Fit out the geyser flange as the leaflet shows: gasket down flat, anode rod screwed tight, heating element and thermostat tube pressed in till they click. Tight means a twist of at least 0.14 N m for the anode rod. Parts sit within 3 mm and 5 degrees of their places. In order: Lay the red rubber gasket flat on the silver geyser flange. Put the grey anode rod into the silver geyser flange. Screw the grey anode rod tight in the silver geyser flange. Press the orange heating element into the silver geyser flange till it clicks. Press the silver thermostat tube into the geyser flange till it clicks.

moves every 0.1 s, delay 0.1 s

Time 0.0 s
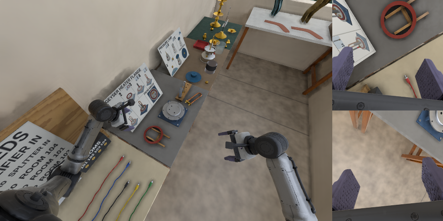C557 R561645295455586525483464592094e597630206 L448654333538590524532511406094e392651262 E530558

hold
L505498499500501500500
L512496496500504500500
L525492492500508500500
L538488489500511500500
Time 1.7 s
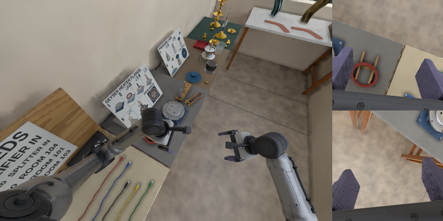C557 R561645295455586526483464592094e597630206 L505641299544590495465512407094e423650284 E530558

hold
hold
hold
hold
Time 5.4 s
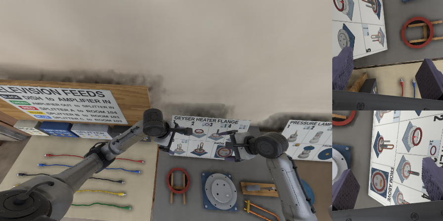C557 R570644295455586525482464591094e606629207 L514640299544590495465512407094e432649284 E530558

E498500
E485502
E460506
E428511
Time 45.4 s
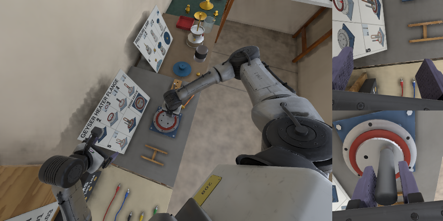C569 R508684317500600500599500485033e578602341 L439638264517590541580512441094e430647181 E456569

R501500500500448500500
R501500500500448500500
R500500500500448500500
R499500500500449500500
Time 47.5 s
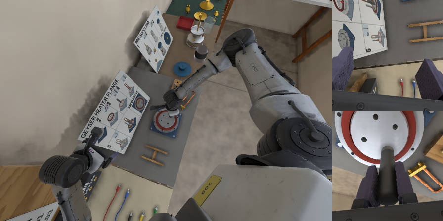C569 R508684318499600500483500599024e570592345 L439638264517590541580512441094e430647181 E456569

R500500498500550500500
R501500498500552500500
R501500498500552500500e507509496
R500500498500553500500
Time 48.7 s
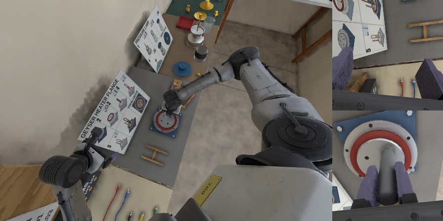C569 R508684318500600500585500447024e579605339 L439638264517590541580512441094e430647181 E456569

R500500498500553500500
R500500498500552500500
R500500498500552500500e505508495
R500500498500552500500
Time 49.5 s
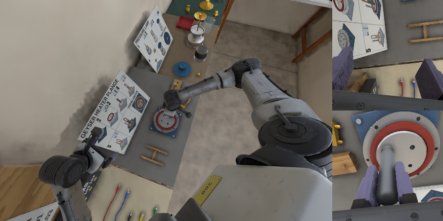C569 R508684318500600500448500415024e584614333 L439638264517590541580512441094e430647181 E456569

R500500498500552500500
R500500498500552500500
R500500498500553500500
R500500498500553500500
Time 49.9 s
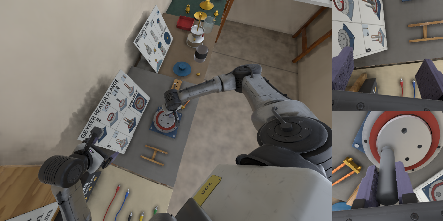C569 R508684318500600500403500475024e586618330 L439638264517590541580512441094e430647181 E456569

R500500498500552500500e504510491
R501500498500549500515
R501500498500533500509
R500500498500516500500
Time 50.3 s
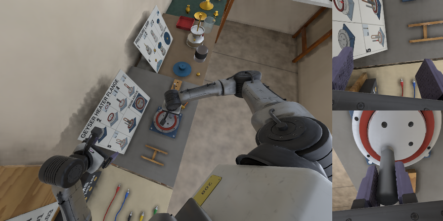C569 R508684318500600500408500539024e588622327 L439638264517590541580512441094e430647181 E456569

hold
hold
hold
hold
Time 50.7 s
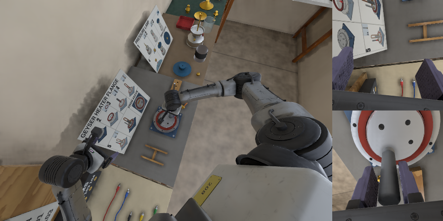C569 R508684317499600500410500544033e588623326 L439638264517590541580511441094e430647181 E456569

hold
hold
R500500500500479500500
R500500500500457500500
R500500501500448500500e495486512
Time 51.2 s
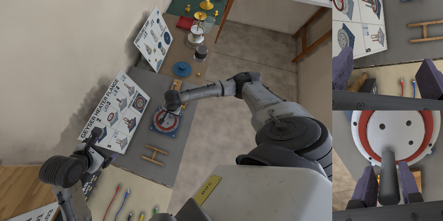C569 R508684317499600500403500524033e587621328 L439638264517590541580511441094e430647181 E456569

R500500500500448500500
R501499501500448499500
R501500500500448500500
R500500500500448500500
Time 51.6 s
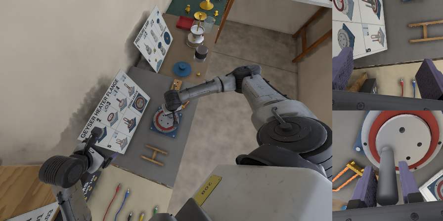C569 R508684317500600500414500448033e585616332 L439638264517590541580512441094e430647181 E456569

R500500500500448500500
R500500500500448500500e494488509
R500500500500448500500
R500499500500448500500
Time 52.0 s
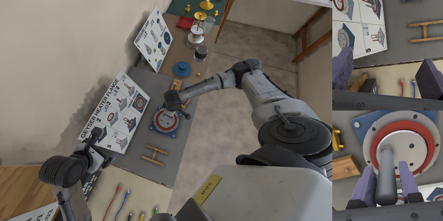C569 R508684317500600500476500403033e583611336 L439638264517590541580511441094e430647181 E456569

R500500500500448500500
R500500500500448500500
R500500500500448500500
R500500500500448500500e492488507
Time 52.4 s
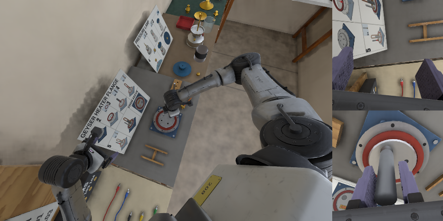C569 R508684317500600500551500414033e581607338 L439638264517590541580512441094e430647181 E456569

R500500500500448500500
R499499501500448500500
R500500500500448499500
R500500500500448500500
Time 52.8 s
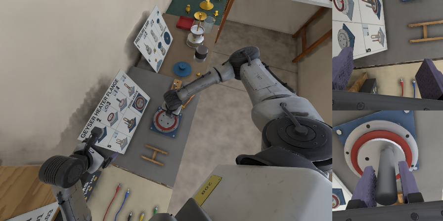C569 R508684317500600500597500475033e578603341 L439638264517590541580512441094e430647181 E456569

R500500500500448500500
R500500500500448500500
R500500500500448500500e491488506
R500499500500448500500
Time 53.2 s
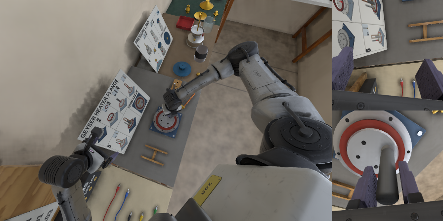C569 R508684317500600500586500550033e575599343 L439638264517590541580511441094e430647181 E456569

R500499500500448500500
R500500499500448500500
R500500500500448500500
R500500500500448500500
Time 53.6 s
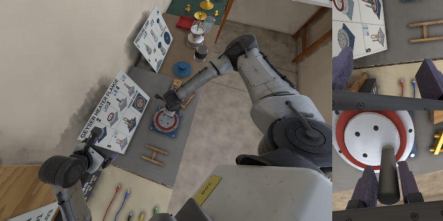C569 R508684317500600500526500597033e571594345 L439638264517590541580512441094e430647181 E456569

R500500500500452500500
R500500500500470500500
hold
hold
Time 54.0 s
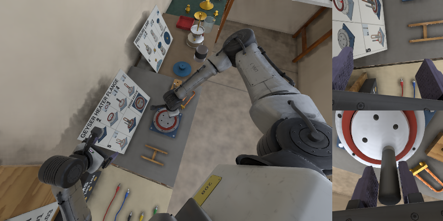C569 R508684317500600500470500596033e569591346 L439638264517590541580512441094e430647181 E456569

R500500500500500500467
hold
hold
hold
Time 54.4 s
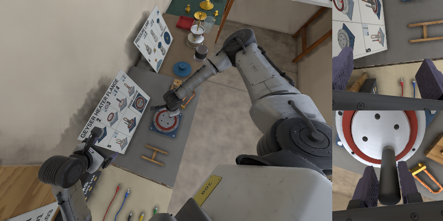C569 R508684318500600501470499595025e569591346 L439638264517590541580512441094e430647181 E456569

hold
hold
R500500498500504500500
R500500498500522500500
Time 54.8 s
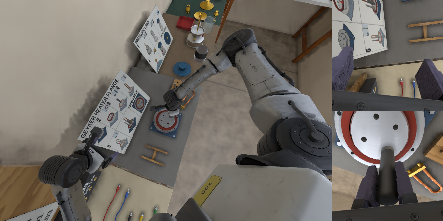C569 R508684318500600500472500596024e569591346 L439638264517590541580512441094e430647181 E456569

R500500498500541500500e506508497
R500500498500550500500
R500500498500552500500
R500500498500552500500
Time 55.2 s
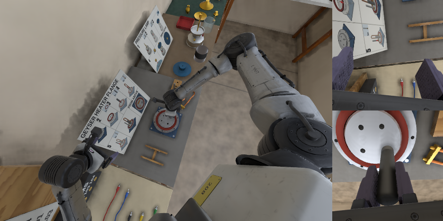C569 R508684318500600501538500592024e572596344 L439638264517590541580512441094e430647181 E456569

R500500498500552500500
R500500498500552500500
R500500498500553500500e506508496
R500500498500553500500
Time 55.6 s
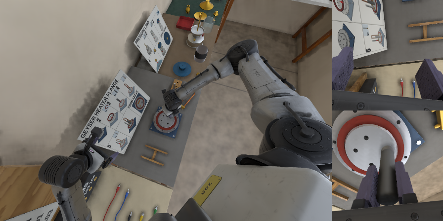C569 R508684318500600500592500539024e576600342 L439638264517590541580512441094e430647181 E456569

R500500498500552500500
R500500498500552500500
R500500498500553500500
R500500498500553500500
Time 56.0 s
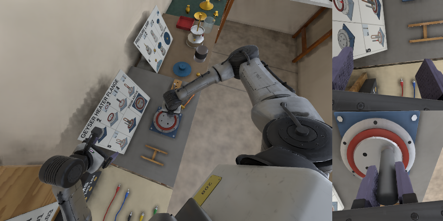C569 R508685318500600500593500464024e579605340 L439638264517590541580512441094e430647181 E456569

R500500498500553500500e506508496
R501500498500552500500
R501500498500552500500
R500500498500552500500
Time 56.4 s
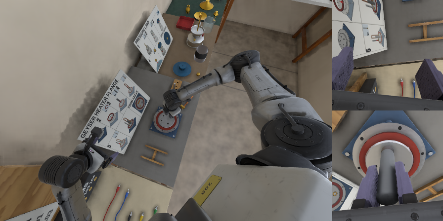C569 R508684318500600500541500409024e581608337 L439638264517590541580512441094e430647181 E456569

R501500498500552500500
R501500498500553500500
R501500498500553500500e505508494
R501500498500552500500
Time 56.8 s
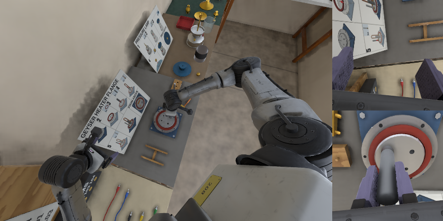C569 R508684318500600500466500406024e584612334 L439638264517590541580512441094e430647181 E456569

R501500498500552500500
R501500498500553500500
R501500498500553500500
R501500498500552500500
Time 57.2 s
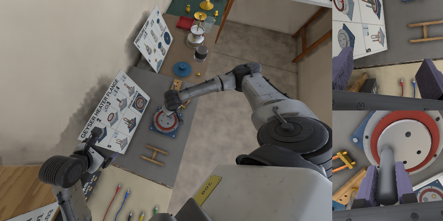C569 R508684318500600500410500457024e586617331 L439638264517590541580512441094e430647181 E456569

R500500498500552500500e503510492
R500500498500553500500
R501500498500550500514
R501500498500533500509
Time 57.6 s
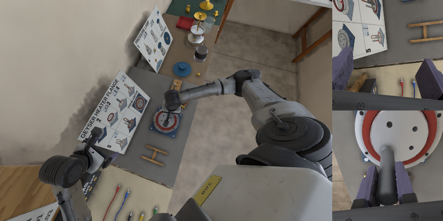C569 R508685318500600500405500531024e588622327 L439638264517590541580512441094e430647181 E456569

R500500498500515500500
R500500499500505500500
hold
hold
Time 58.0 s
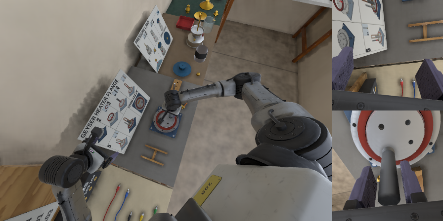C569 R508684317500600500410500544033e588623326 L439638264517590541580512441094e430647181 E456569

hold
hold
hold
R500500500500479500500
R500500500500457500500e496488510
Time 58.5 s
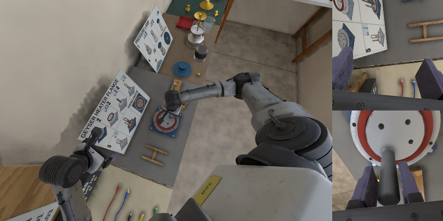C569 R508685317500600500405500532033e588622327 L439638264517590541580511441094e430647181 E456569

R500499501500448500500
R500499501500448500500
R500500500500448500500
R500500499500448500500
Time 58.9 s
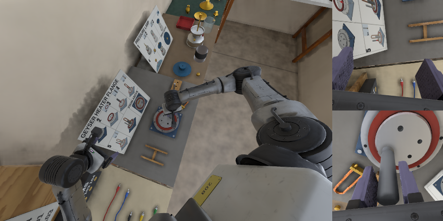C569 R508685317500600500410500457033e586617331 L439638264517590541580512441094e430647181 E456569

R500500500500448500500e494488510
R500500500500448500500
R500500500500448500500
R500500500500448500500
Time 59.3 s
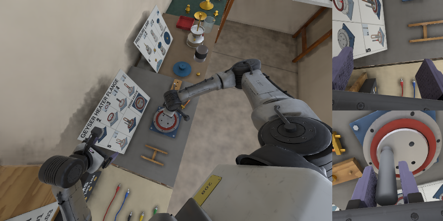C569 R508684317500600500467500406033e584612335 L439638264517590541580512441094e430647181 E456569

R500500500500448500500
R500499501500449500500
R500499500500448499500e493489507
R500500500500448499500
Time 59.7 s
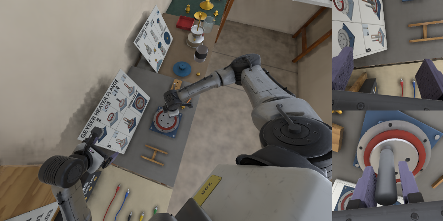C569 R508684317500600500543500409033e581608337 L439638264517590541580512441094e430647181 E456569

R500500500500448500500
R500500500500448500500
R500500500500448500500e493488507
R500500500500448500500
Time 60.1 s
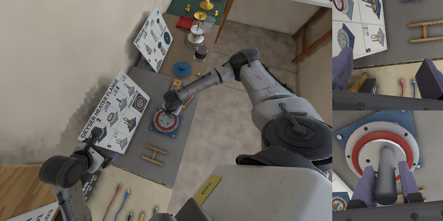C569 R508685317500600500594500466033e578604340 L439638264517590541580511441094e430647181 E456569

R500500500500448500500
R500500500500448500500
R500500500499448500500
R500500500500448500500
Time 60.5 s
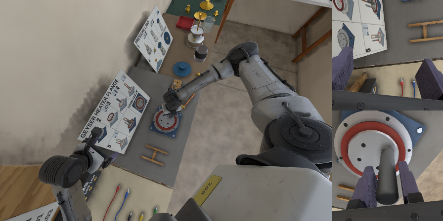C569 R508685317500600500591500542033e576600342 L439638264517590541580512441094e430647181 E456569

R500500500500448500500
R500499500500448500500e490486506
R499499500500448500500
R499500500500448500500
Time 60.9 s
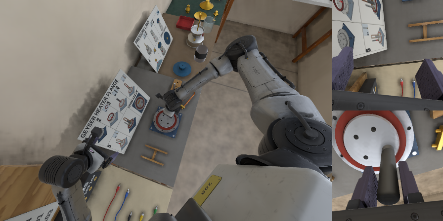C569 R508684317500600500535500594033e572595344 L439638264517590541580512441094e430647181 E456569

R500500500500448500500
R501500500500452500500
R500500500500470500500
hold
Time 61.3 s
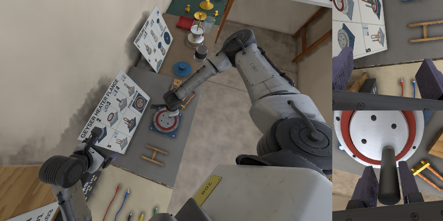C569 R508685317499600500472500596033e569591346 L439638264517590541580512441094e430647181 E456569

hold
R501500500500500499467
hold
hold
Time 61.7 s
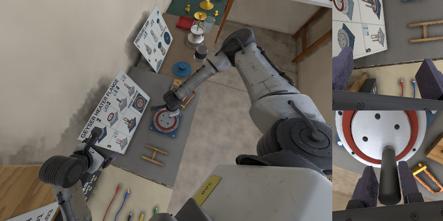C569 R508685317500600500470500595033e568591346 L439638264517590541580512441094e430647181 E456569

hold
hold
R500500499
hold
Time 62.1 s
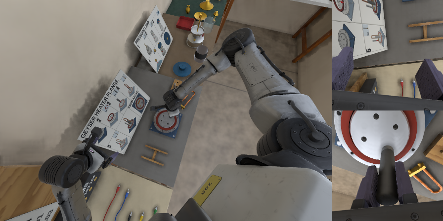C569 R508685318500600500470500595024e568591346 L439638264517590541580512441094e430647181 E456569

hold
R500500498500504500500
R500500498500522500500
R500500498500541501500
R500500498500550501500
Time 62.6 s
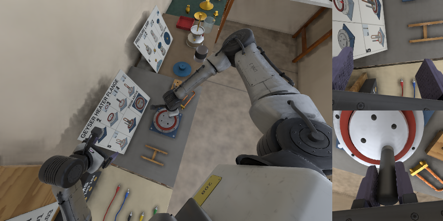C569 R508685318500600500492500600024e570593345 L439638264517590541580512441094e430647181 E456569

R500500498500552500500
R500500498500552500500
R500500498500552500500
R500500498500552500500
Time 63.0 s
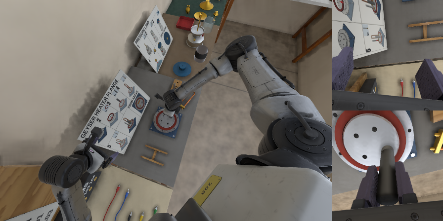C569 R508685318500600500563500578024e574598343 L439638264517590541580512441094e430647181 E456569

R500500498500552500500e506508496
R500500498500553500500
R500500499500553500500
R500500499501552500500
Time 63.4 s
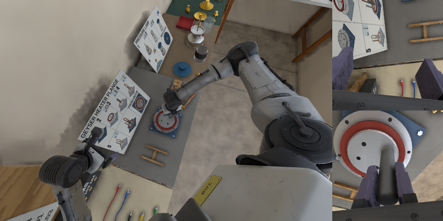C569 R508685318500600500599500511024e577602341 L439638264517590541580512441094e430647181 E456569

R500500499501552500500
R501500499500552500500
R501500498500552500500e505508496
R501500498500553499500
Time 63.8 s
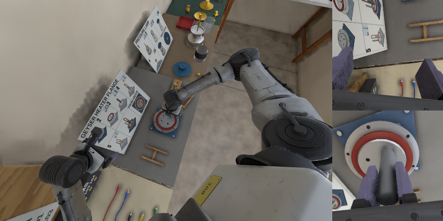C569 R508685318500600500579500439024e580606339 L439638264517590541580512441094e430647181 E456569

R501500498500553499500
R501500498500552499500
R501500498500552499500
R501500498500552499500
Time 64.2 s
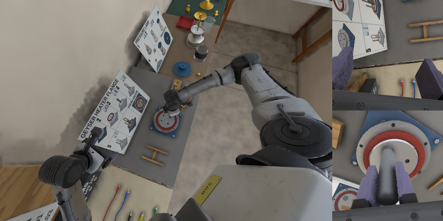C569 R508684318500600500514500401024e583610336 L439638264517590541580512441094e430647181 E456569

R501500498500553499500
R501500498500553499500e504508494
R501500498500552499500
R501500498500552500500
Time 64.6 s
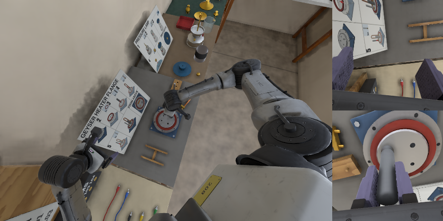C569 R508685318500600500440500420024e585614333 L439638264517590541580512441094e430647181 E456569

R501500498500553500500
R501500498499553500500
R501500498499552500500e503510492
R500500498499552500500
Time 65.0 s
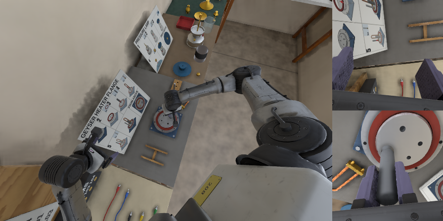C569 R508685318500600500401500485024e587619329 L439638264517590541580512441094e430647181 E456569

R500500498499550500514
R500500498499534500509
R500500498499515500500
R500500498499505500500
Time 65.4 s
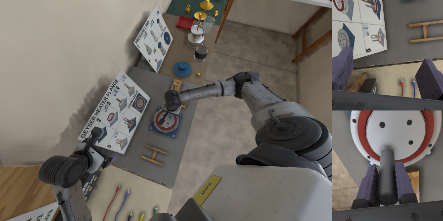C569 R508685318500600500409500542028e588623326 L439638264517590541580512441094e430647181 E456569

hold
hold
hold
hold
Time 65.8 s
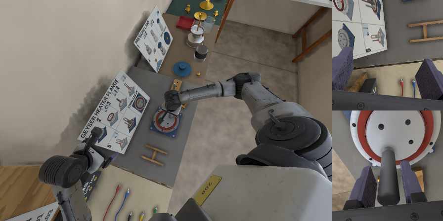C569 R508685317500600500410500544033e588623326 L439638264517590541580512441094e430647181 E456569

hold
hold
R500500500500478500500
R500500500500457500500
R500499500500449500500e496486512
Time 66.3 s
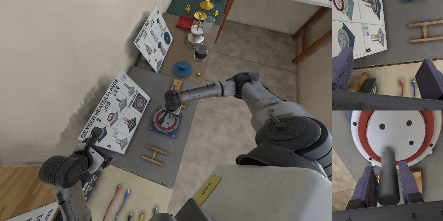C569 R508685317500600500403500523033e587621328 L439638264517590541580511441094e430647181 E456569

R500499500500448500500
R501500500500448500500
R500500500500448500500
R500500500500448500500
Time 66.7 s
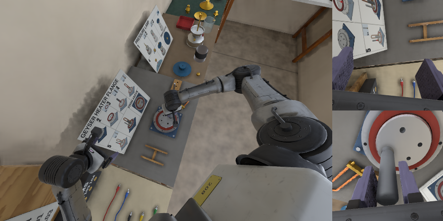C569 R508685317500600500414500449033e585616332 L439638264517590541580512441094e430647181 E456569

R500500500500448500500
R500500500500448500500e494488509
R500500500500448500500
R500499501500448500500
